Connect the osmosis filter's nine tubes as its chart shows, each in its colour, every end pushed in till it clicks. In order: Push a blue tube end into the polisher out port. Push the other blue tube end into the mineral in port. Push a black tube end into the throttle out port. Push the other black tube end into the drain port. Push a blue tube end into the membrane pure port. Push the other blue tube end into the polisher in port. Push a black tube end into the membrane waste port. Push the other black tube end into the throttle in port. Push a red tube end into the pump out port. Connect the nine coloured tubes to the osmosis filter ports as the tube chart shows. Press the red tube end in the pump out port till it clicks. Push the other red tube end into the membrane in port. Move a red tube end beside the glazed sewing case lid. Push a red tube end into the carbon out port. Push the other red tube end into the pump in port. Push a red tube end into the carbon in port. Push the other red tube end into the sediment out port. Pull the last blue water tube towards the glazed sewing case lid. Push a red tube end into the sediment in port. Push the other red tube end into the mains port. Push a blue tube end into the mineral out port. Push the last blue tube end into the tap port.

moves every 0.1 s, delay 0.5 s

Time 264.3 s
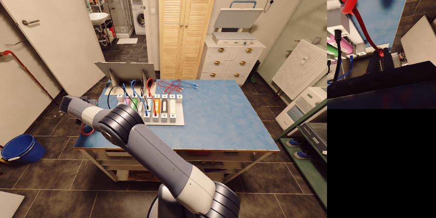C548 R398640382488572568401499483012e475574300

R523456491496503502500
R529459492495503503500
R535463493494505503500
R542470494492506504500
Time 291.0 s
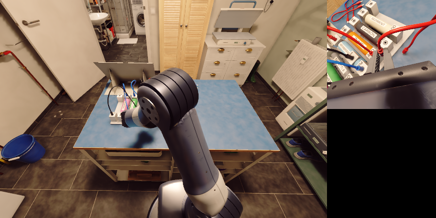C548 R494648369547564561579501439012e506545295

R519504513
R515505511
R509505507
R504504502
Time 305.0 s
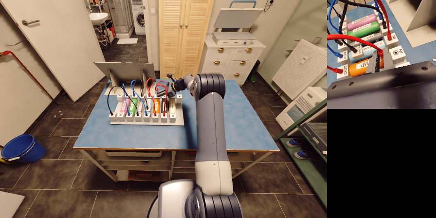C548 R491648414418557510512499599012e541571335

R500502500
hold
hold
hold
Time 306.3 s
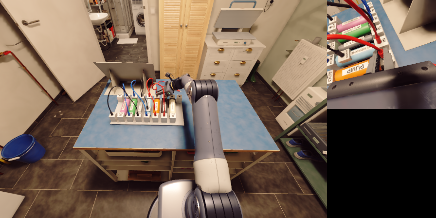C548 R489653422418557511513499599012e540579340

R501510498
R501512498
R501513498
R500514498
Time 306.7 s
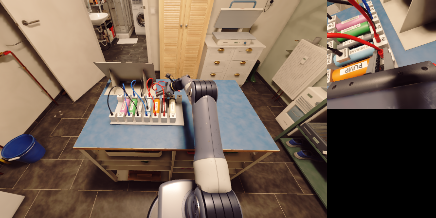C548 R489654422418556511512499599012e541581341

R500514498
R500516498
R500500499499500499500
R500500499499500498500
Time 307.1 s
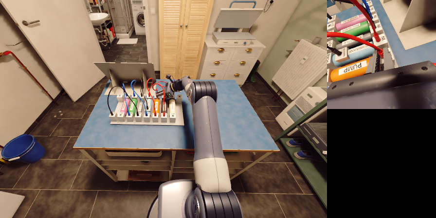C548 R489656422417555511512499599012e541582342

hold
hold
hold
hold
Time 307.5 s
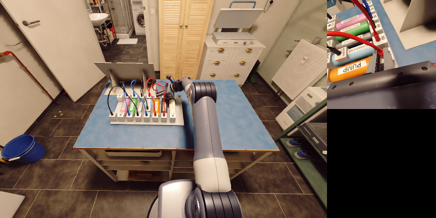C548 R489656423417554511512499599012e541583342

R501500498500500499513
hold
R501500498500500499500
hold
R501498499
R505495499
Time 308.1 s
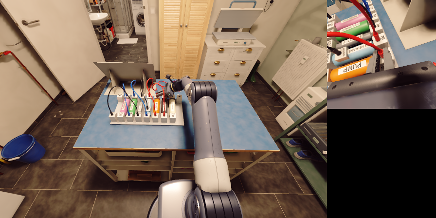C548 R489656422417555510512499599012e541583341

R511492498
R518487496
R523484495
R527482495
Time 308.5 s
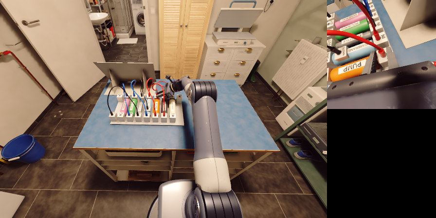C548 R489656422418557510512499599025e541582341

R526483496
R520487497
R512491498
R505496498
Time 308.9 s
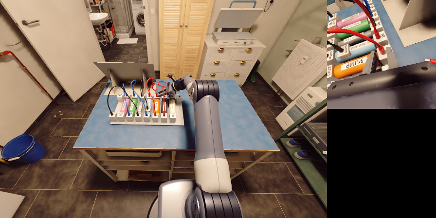C548 R494653421418557510512499599025e543580340

hold
R500499499
hold
R502498499500501500500
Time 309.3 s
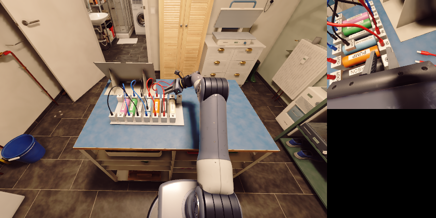C548 R504647420418556510512499599025e548576338

R505494499500503501500
R509489499501505502500
R515483498501508504500
R520478497500512505500
R523475496500515506500
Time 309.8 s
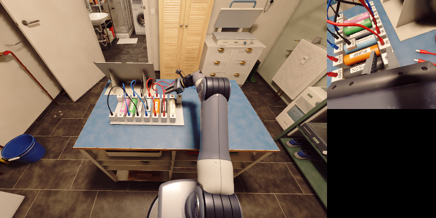C548 R505646420418556510512499599025e549575337

R524477495500516507500
R524479495500517507500
R523482495499517507500
R521485494498517506500
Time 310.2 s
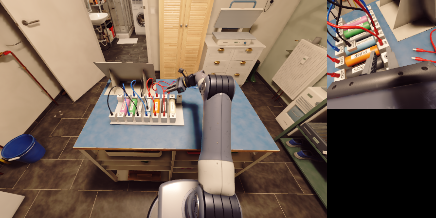C548 R509641420417554517520499598025e551571334

R521487493498517506500
R519489491498517506500
R519492491498518506500
R519493491498518505500
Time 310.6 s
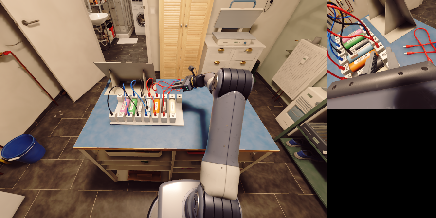C548 R519632418419546537543503590025e555560325

R518495491497517505500
R518497490496517505500
R517499490496517505500
R516500490496517505500
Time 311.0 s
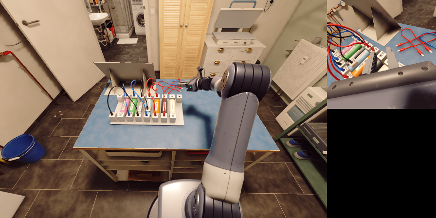C548 R528626416427540556564510576025e556551317

R515501489496517505500
R515502489495517504500
R515503490495517504500
R514504490495517504500
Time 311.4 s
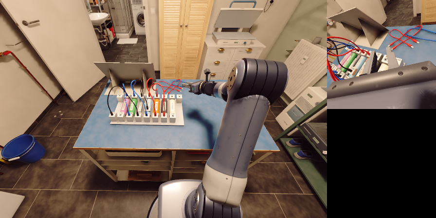C548 R536624412441538572581519556025e555545309

R513505489494517505500
R512506489493517505500
R512507490493516505500
R512507489493516505500
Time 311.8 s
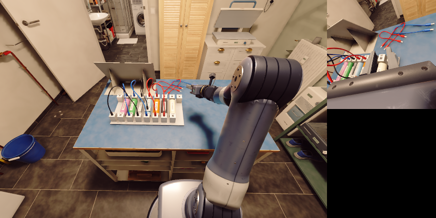C548 R543625408459540582591528532025e553541302

R512507489493516505500
R511508489493516505500
R510509489492516506500
R509509489492515507500
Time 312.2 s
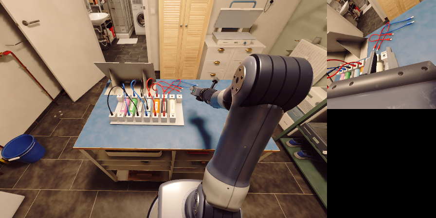C548 R549627404478545586593536505025e551538297

R508507490493513506500
hold
R501500498
R501500500500500500500
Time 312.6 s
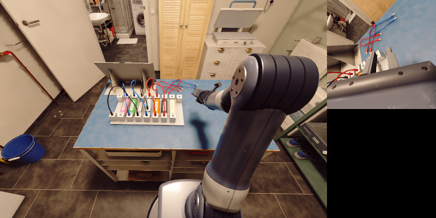C548 R554631399495553584588542478025e548536294

hold
hold
R504503495496506503500
R508508491493512507500
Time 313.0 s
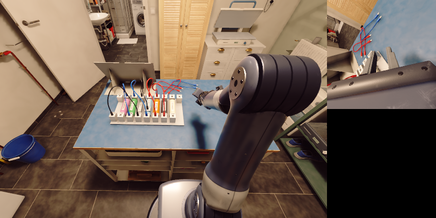C548 R557634396505561579579546460025e547535293

R507509489492514509500
R506510489491514510500
R506509489491513510500
R506509489491512510500
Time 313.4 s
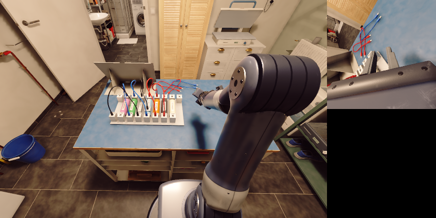C548 R557634396505561579579546460025e547535293

R506509489491512510500
R505509490492512511500
R504509491492512511500
R503509490492512512500
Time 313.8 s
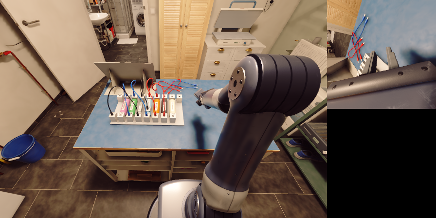C548 R560638392512571569563548440025e547535292

R503509490492512512500
R503509491492511513500
R502508491492510513500
R502507491493510513500
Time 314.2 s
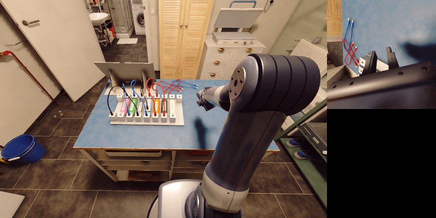C548 R562642387511581557543548423025e547536293

R501507492493510513500
R502508492493510514500
R501507492494510514500
R501506492494509514500
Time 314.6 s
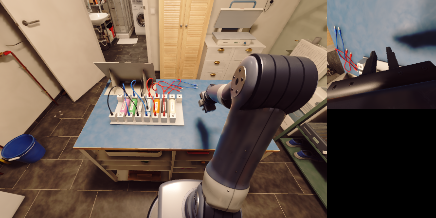C548 R564646383505589545520543412025e549537295

R500507492494509515500
R500507493494509515500
R500506494495509515500
R500505494495508515500
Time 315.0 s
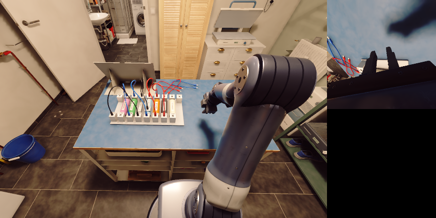C548 R564650380492593535497535406025e553538298

R500505493495508516500
R500505494496508516500
R500504495497507514500
R499503496497506512500
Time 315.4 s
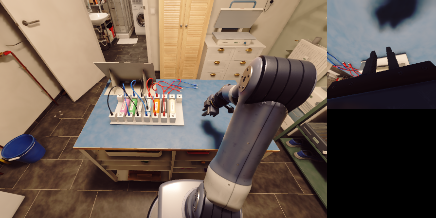C548 R564653377476593529477523405025e558541301

R499501497498504509500
R500500498499503505500
hold
R500500499500500501500
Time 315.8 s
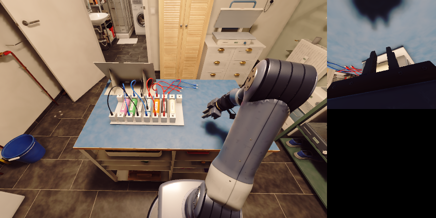C548 R564655374458587526461509408025e564544304

hold
hold
hold
B499496500
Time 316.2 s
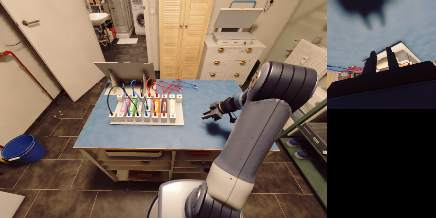C548 R564656373449582527454500411025e567546306

B499489501
B498480502
B496472502
B495465502
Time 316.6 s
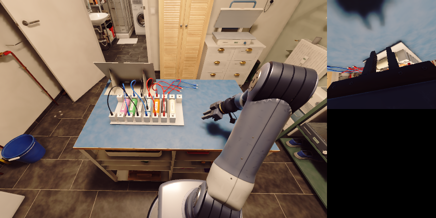C548 R564656373448581527454500411025e568547306

B494459503
B494452503
B493446503
B493441504
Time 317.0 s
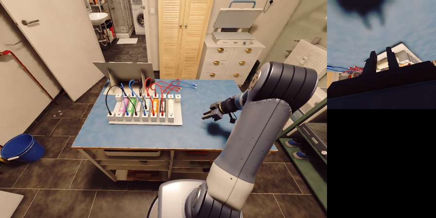C548 R564656373448581527454500411025e568546306

B492437505
B491435504
B491432504
B491430505
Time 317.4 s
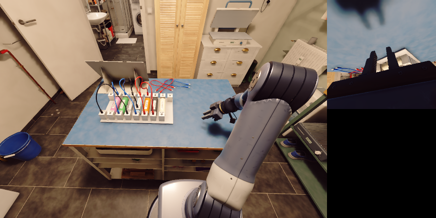C548 R564656373448581527454500411025e568546306

B491429505
B491430505
B491433505
B492435504
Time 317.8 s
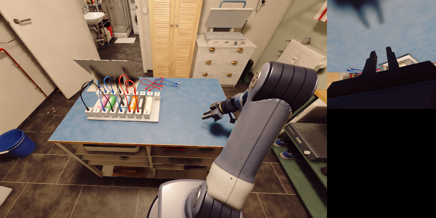C548 R564656373448581527454500411025e568547306

B492438504
B492442504
B493448503
B494453503
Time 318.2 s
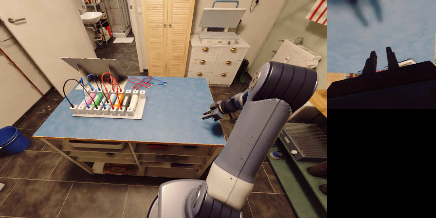C548 R564656373448581527454500411025e568547306

B495460503
B496467502
B497473502
B497482501
